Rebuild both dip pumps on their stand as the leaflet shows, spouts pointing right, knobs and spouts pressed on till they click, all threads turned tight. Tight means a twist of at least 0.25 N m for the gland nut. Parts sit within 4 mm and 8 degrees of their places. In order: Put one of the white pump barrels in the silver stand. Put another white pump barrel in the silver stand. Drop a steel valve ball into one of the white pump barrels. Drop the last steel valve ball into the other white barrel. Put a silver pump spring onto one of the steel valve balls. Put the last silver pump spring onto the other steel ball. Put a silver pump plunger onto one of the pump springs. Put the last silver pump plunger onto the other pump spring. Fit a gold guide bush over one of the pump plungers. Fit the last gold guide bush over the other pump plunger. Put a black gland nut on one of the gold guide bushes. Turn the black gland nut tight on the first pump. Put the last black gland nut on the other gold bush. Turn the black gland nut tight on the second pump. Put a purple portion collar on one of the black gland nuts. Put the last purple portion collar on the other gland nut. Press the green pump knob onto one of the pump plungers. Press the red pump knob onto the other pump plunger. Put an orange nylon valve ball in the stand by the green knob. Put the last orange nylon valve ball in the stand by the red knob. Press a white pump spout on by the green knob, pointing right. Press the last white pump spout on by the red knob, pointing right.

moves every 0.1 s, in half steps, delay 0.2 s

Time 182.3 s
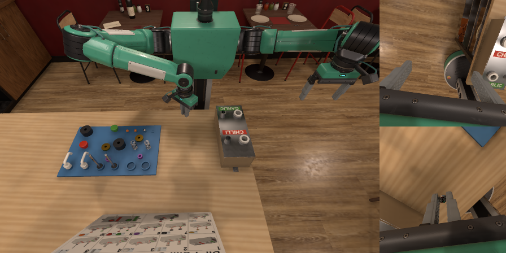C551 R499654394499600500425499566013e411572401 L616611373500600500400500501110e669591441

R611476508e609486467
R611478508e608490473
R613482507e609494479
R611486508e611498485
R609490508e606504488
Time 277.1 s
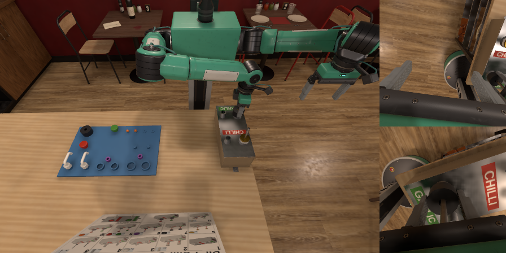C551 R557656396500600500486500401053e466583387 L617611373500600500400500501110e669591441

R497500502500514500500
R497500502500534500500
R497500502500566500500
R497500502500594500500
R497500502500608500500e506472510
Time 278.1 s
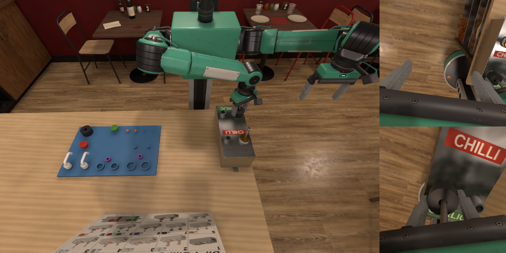C551 R557656396500600500405500470052e468574390 L616611373500600500400500501110e669591441

R497502502498610501500e516466518
R498502504500610500500
R498502504498610501500
R498502504498610501500e523460526
R498502504500610500500
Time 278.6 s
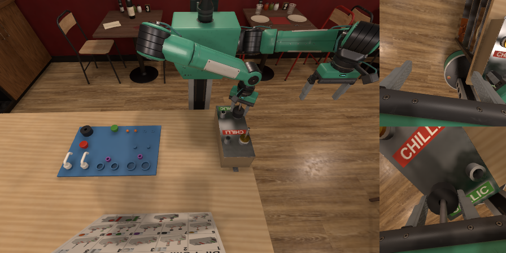C551 R556656396500600500423500564052e471565395 L616611373500600500400500501110e669591441

R499502503498612501500
R499502503498612501500e530462533
R499502503500612500500
R498502501498610501500e534462540
R498502501498610501500
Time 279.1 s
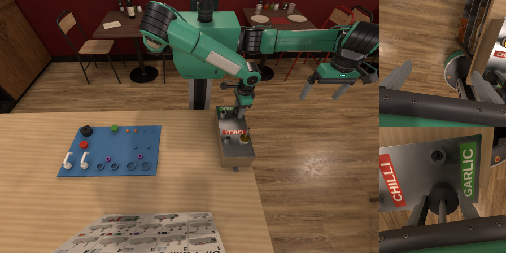C551 R556656396500600500513500599052e477554403 L616611373500600500400500501110e669591441

R498502501498610501500e525480525
R498502501498612501500e513498506
R498502501498612501500e506504499
R498502501498610501500e511502503
R497502499498610501500e507502500
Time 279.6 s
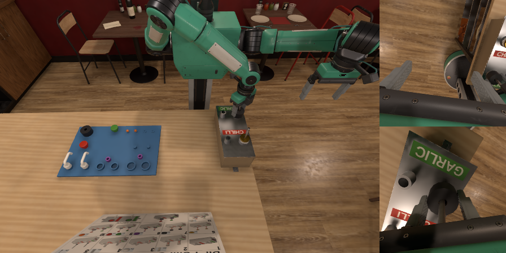C551 R556656397500600500590499543052e481549409 L617611373500600500400500501110e669591441

R497502499498610501500e508504497
R497502499498610501500e508506497
R497502499498610501500e509504499
R497504499499610503500e515498509
R497504499499604503500
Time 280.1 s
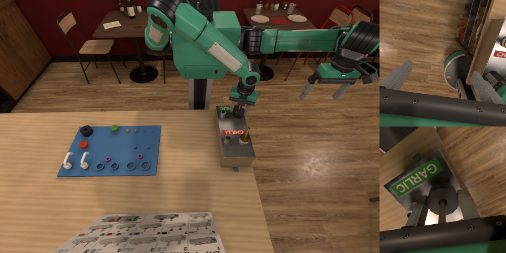C551 R557656397501600500585499447052e481548409 L617611373500600500400500501110e669591441

R497504499499568503500
hold
hold
hold
R496504500501500502513
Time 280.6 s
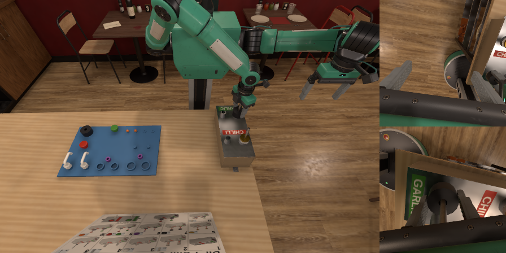C551 R557656397501600500540500408052e484545413 L617611373500600500400500501110e669591441

hold
hold
hold
R498496504500474500500
R498496504500430500500
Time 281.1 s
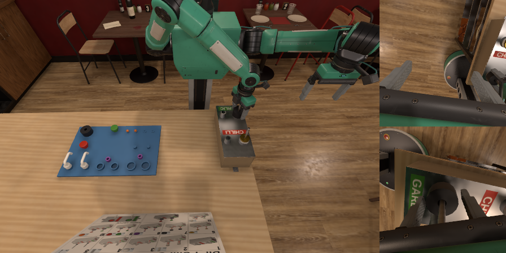C551 R557657396500600501540500408065e485546413 L617611372500600500400500501110e669591441

R498496501500396500500
R498496501500384500500
R498496501502384499500
R498496504502384499500
R497496502499384498500
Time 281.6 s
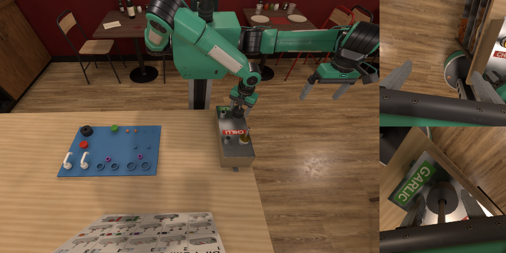C551 R557657396499600500592501460065e477554403 L616611372500600500400500501110e669591441

R497498502499386498500
R499498503500386500500
R499498503500384500500
R498498501500384500500e487542475
R497500502502384499500
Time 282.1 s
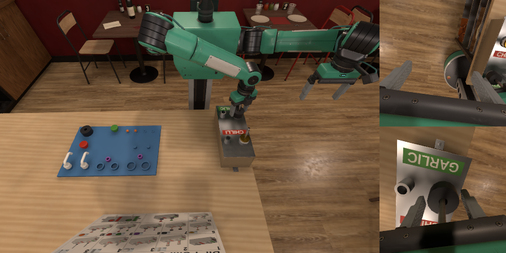C551 R557656396500600500581500559065e471566395 L616611373500600500400500501110e669591441

R498498504502384499500
R499498503500384500500
R498498501500384500500e496534486
R499498503500384500500
R498498504500384500500
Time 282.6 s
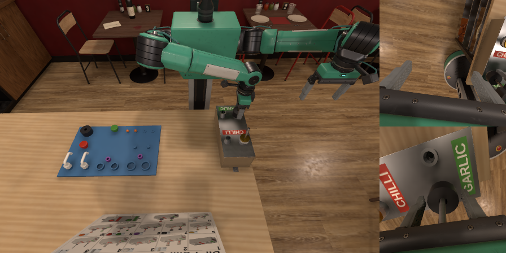C551 R557656396500600500489500599065e468576390 L616611372500600500400500501110e669591441

R498498504500386500500
R497500502500384500500e495532489
R498500501500384500500
R498498501500384500500
R498498501500386500500
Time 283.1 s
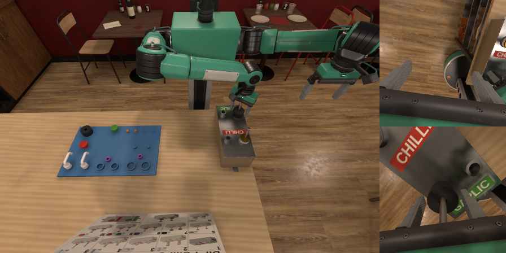C551 R556657396500600500409500541065e466584387 L616611372500600500400500501110e669591441

R497498502500410500500e500518496
R498498504500454500500
hold
hold
R498500501500500500480
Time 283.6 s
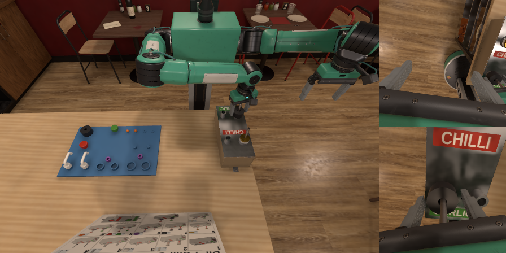C551 R556656396500600500405500470065e466588386 L616611373500600500400500501110e669591441

hold
hold
hold
R498498501500524500500
R498498501500568500492
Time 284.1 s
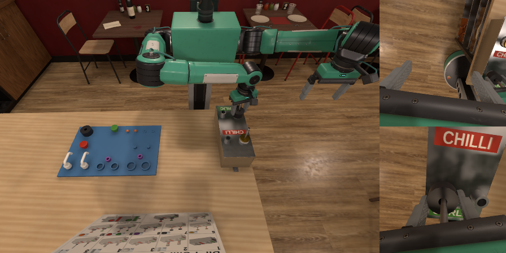C551 R557657396500600500405500470052e466588386 L616611373500600500400500501110e669591441

R498498501500602500500
R499498503500612500500
R499498503500612500500e505472508
R499498503500614500500
R499500503500614500500
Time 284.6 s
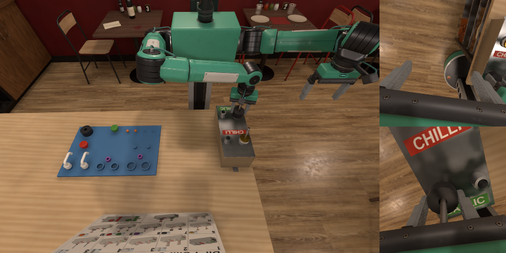C551 R556657396500600500408500540052e466583387 L616611373500600500400500501110e669591441

R498500501500612500500
R498500501498612501500e510468512
R498500501498612501500
R498500501498614501500
R498500501498614501500
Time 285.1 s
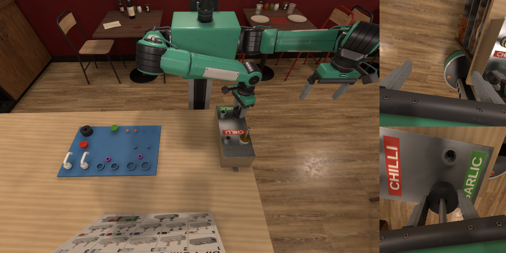C551 R556657396500600500486500599052e468575390 L616611373500600500400500501110e669591441

R498500501498614501500e517462520
R498500501498614501500
R498500501498614501500
R498500501498612501500
R498500501498614501500e525460529
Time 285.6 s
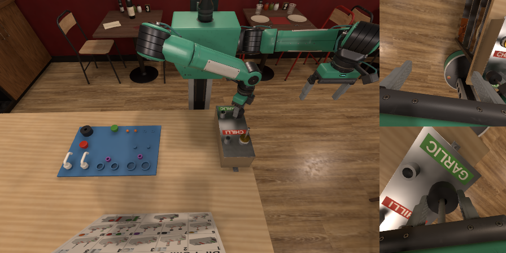C551 R556657396500600500577499564052e471565395 L616611373500600500400500501110e669591441

R498500501499614503500
R497500499499614503500
R497502499499612503500
R497502499499612503500
R497502499499614503500e540458546
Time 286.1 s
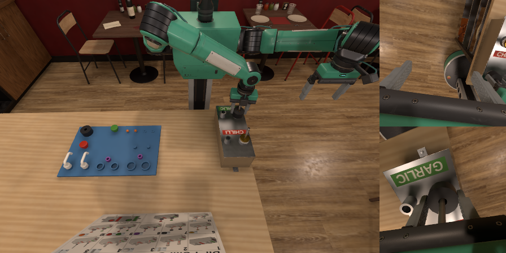C551 R557657397501600500595499467052e477554403 L616611373500600500400500501110e669591441

R496502500499590503500
R496502500499544503500
R496502500499512503500
hold
hold
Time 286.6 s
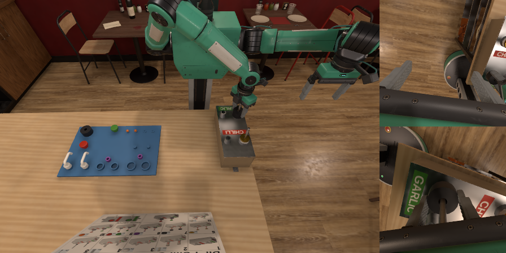C551 R557656396501600500550500414052e482547410 L617611373500600500400500501110e669591441

R496502500499498503514
hold
hold
hold
R498496504500474500500
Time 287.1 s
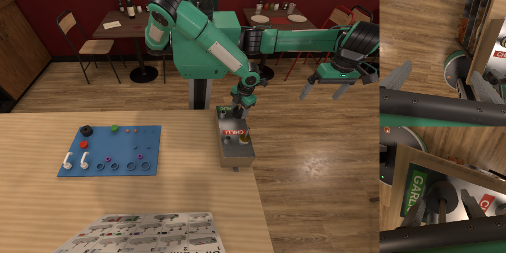C551 R557657396500600500550500414066e482547411 L617611372500600500400500501110e669591441

R498496504500430500500
R498498501500398500500
R498498501500386500500
R499498503502384499500
R498496504502384499500
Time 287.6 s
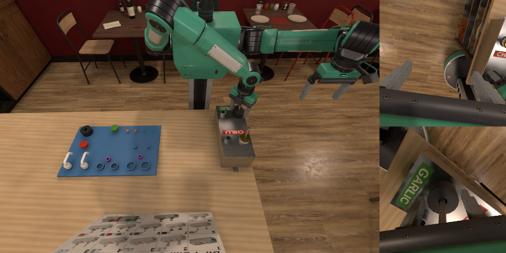C551 R557657396500600500587500451066e477554403 L616611373500600500400500501110e669591441

R498496504500384500500
R499498503500384500500
R498498501500386500500
R498498501500386500500e485542476
R497498502500384500500
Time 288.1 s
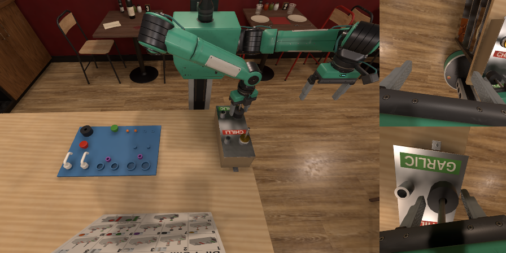C551 R557657396500600500586500551066e471566394 L617611373500600500400500501110e669591441

R498498504500384500500
R498498501502384499500e491538482
R498500501502386499500
R499500503500384500500
R498498504500384500500
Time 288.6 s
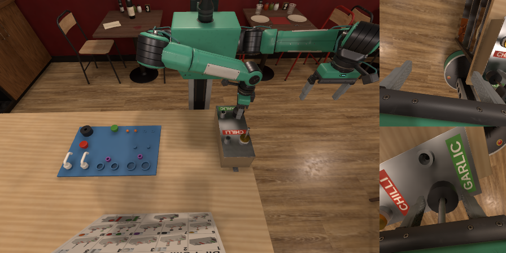C551 R556656396500600500499500600066e468575390 L616611373500600500400500501110e669591441

R498498504500384500500
R497498502502386499500e494528490
R498498501500384500500
R498498501500384500500
R499498503500384500500
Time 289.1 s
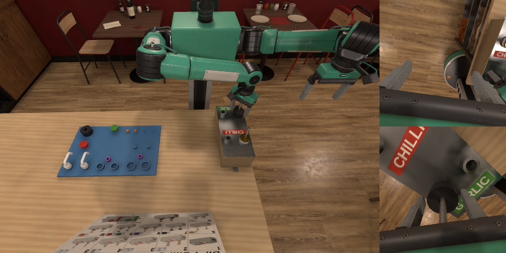C551 R556656396500600500413500550066e466583387 L616611373500600500400500501110e669591441

R498498501500386500500
R498498501500410500500
R498500504500454500500
R498498504500486500500
hold
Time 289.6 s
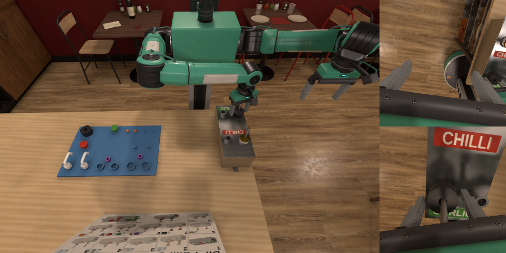C551 R557656396500600500408500461066e465590385 L616611372500600500400500501110e669591441

R498498501500502500480
hold
hold
hold
R498500504500524500500e504492502
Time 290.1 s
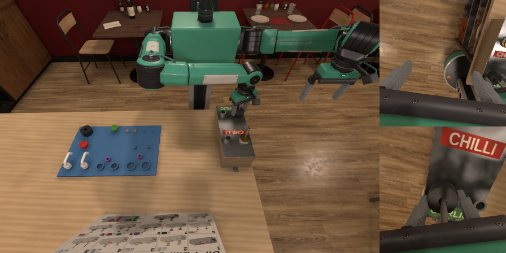C551 R557656396500600500408500460052e466590385 L617611373500600500400500501110e669591441

R498500504500568500500
R498500504500600500490
R498500504500610500500
R499500503500612500500e505472508
R499500503500612500500
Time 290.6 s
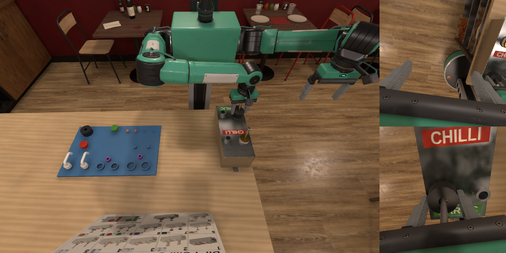C551 R556656396500600500401500510052e466586386 L616611372500600500400500501110e669591441

R499500503498614501500
R499500503498614501500
R499500503500614500500
R499500503499614498500
R499500503499612498500
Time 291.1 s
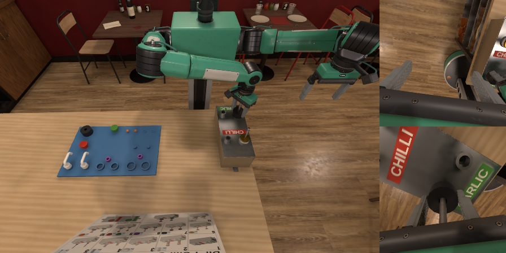C551 R556656396499600500456500590052e467578389 L616611373500600500400500501110e669591441

R499500503498614501500e512466516
R498500501498614501500
R498500501498614501500
R498502501498612501500
R498502501498612501500e520458525
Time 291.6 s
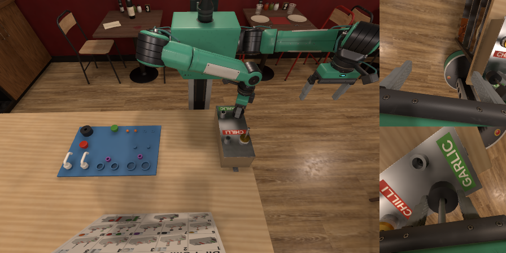C551 R556656396500600501554499584052e469569393 L616611373500600500400500501110e669591441

R498502501498614501500
R498502501497614502500
R497502499497612502500
R497502499499612503500
R497502499499614503500
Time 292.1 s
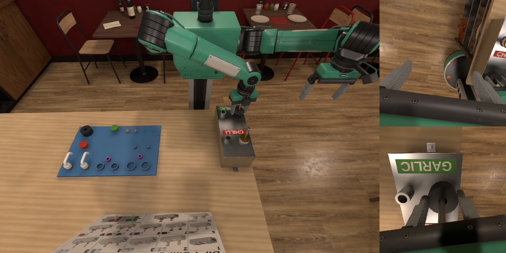C551 R557656397501600500600499498052e474558400 L616611373500600500400500501110e669591441

R497502499499614503500
R497502499499590503500
R496502500499544503500
hold
hold
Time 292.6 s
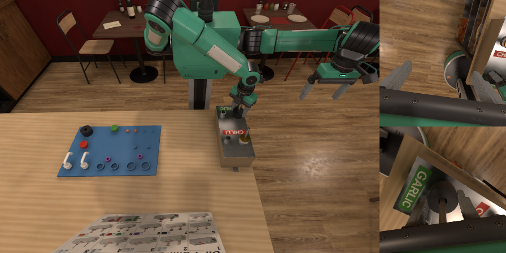C551 R557656397501600500561499421052e480549408 L617611373500600500400500501110e669591441

R496502500501500502500
R496502500501500502514
hold
hold
hold
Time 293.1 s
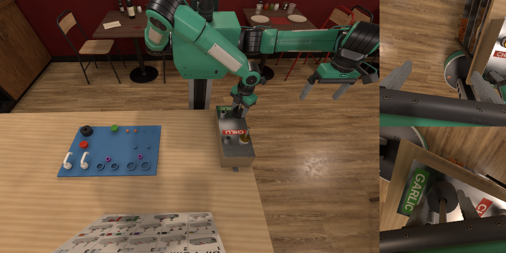C551 R557657396500600500559500419064e480550408 L617611373500600500400500501110e669591441

R498498504500474500500
R499496503500430500500
R498496501500396500500
R498498501500386500500
R498498504500386500500
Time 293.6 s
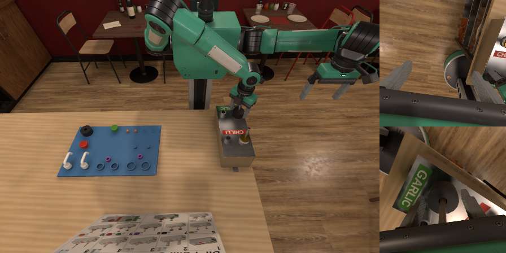C551 R557657396500600500582500443066e477554403 L617611373500600500400500501110e669591441

R498496504502384499500
R499496503502384499500e481544469
R498498501500384500500
R498498501499384498500
R499498503500384500500
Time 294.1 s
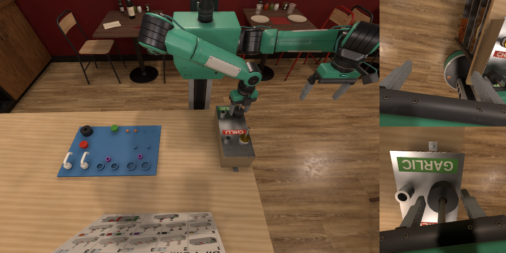C551 R557656396500600500591500542066e471565395 L616611373500600500400500501110e669591441

R497498502500384500500
R498498501500384500500e491538482
R498498501502384499500
R499498503502386499500
R498500504500384500500
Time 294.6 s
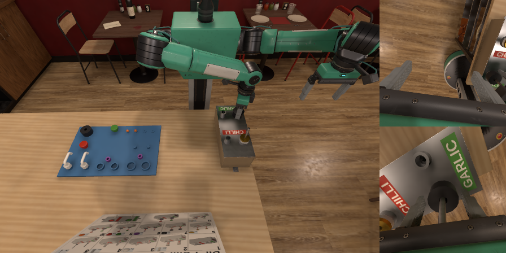C551 R556656396500600500509500600066e468576390 L616611372500600500400500501110e669591441

R498498504500384500500e498530489
R498498504500386500500
R498498501500384500500
R498500501500384500500
R498498501500384500500e497528492
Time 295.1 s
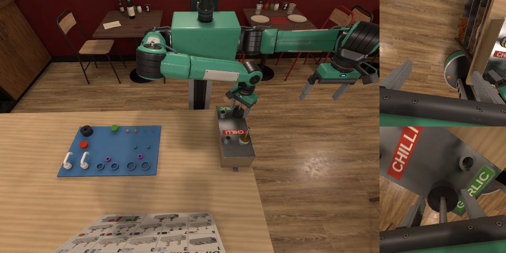C551 R556656396500600500419500558066e466584387 L617611373500600500400500501110e669591441

R497498502502386499500
R498498504500384500500
R499500503500408500500e502518496
R499498503500454500500
hold
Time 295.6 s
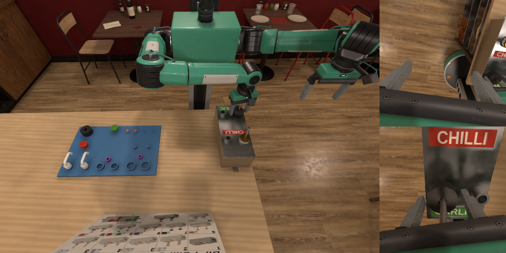C551 R556656396500600500408500460066e465590385 L616611373500600500400500501110e669591441

hold
R497498502500500500480
hold
hold
hold
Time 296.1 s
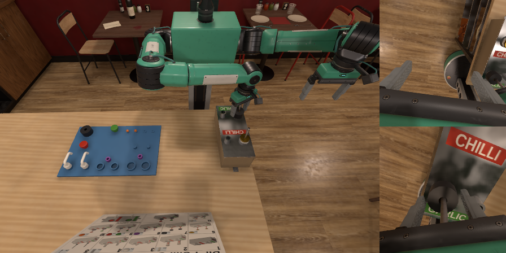C551 R556656396500600500414500450053e465590385 L617611373500600500400500501110e669591441

R498500501500524500500
R498500501500568500500
R498500501498600501490
R498500501498612501500
R498500501498614501500e505470508
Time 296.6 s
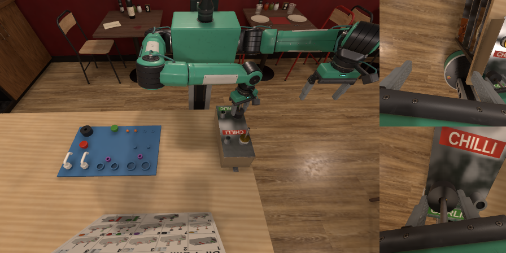C551 R556656396500600500402500479053e465588385 L616611373500600500400500501110e669591441

R498500501498614501500
R498500501498612501500
R498500501498614501500
R498500501500614500500
R498500501500614500500e510468512
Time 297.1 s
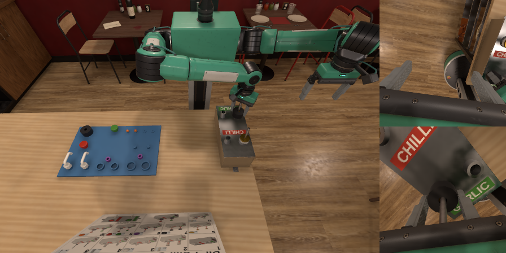C551 R556656396500600500430500572052e467581388 L616611373500600500400500501110e669591441

R498500501500614500500
R498500501500612500500
R498500501500612500500
R498500501500612500500
R498500501500614500500
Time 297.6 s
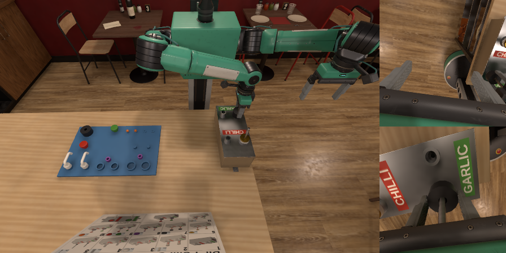C551 R556656396500600500525500597052e468573391 L617611373500600500400500501110e669591441

R498502501500614500500e518462522
R498502501498614501500
R498502501498612501500
R498502501498612501500
R498502501498612501500
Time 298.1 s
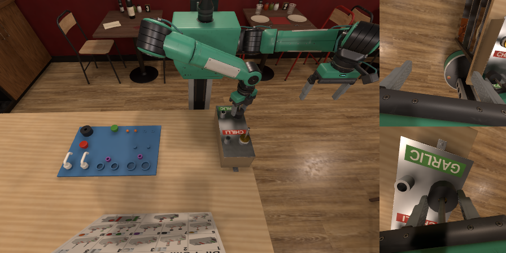C551 R557656396500600500596499529052e472562397 L616611373500600500400500501110e669591441

R498502501498614501500
R498502501499614503500
R497502499499588503500
R497502499501546502500
hold
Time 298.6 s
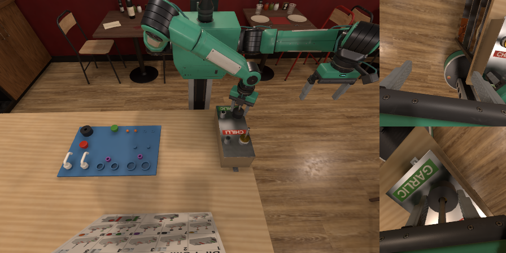C551 R557656396501600500576500435052e478553405 L616611373500600500400500501110e669591441

hold
R498502501500506500500
hold
hold
R498502501500506500513
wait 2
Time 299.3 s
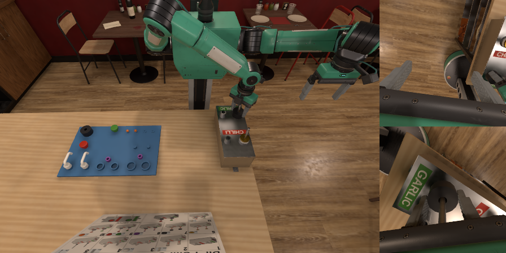C551 R557656396500600500570500428053e478552405 L616611373500600500400500501110e669591441

R497498502
R497488502
R497470502
R498442504
R498416504
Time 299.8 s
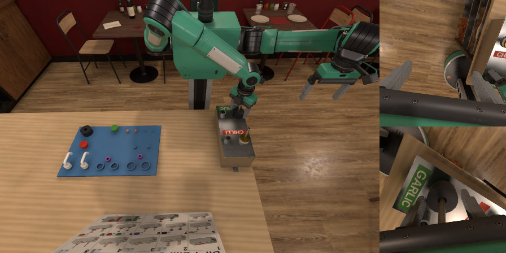C551 R557656396500600500568500427066e477551406 L617611373500600500400500501110e669591441

R485402502500494500500
R462406500500484500500
R431430499500472500500
R402462498500466500500
R387486497500462500500
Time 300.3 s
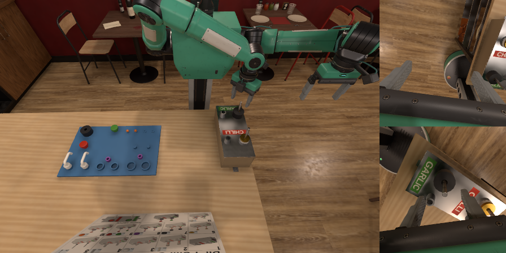C551 R552634396500600500573500432066e464543410 L617611373499600500400499501110e669591441

R380498497501460502500
R381504499501460502504
R381508499500460500500e388520506
R381512499500460500500
R381512499499460503500
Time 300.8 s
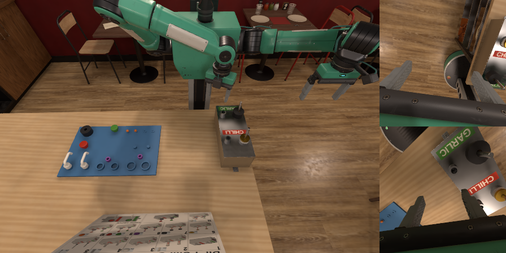C551 R522632395501600500592500461070e433546410 L616611372500600500400500501110e669591441

R382514496499462503500
R382516496500462500500
R383518498500462500500e389548537
R381518499501460502500e394550545
R383518498501460502500e398554552
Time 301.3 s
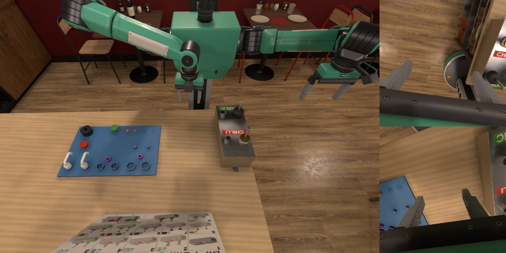C551 R492636394501600500600499496070e402556417 L617611372499600500400499501110e669591441

R383520498501460502500e401562557
R383522498500462500500e408562565
R385522497500462500500
R385522497498460501500
R383524498499460503500
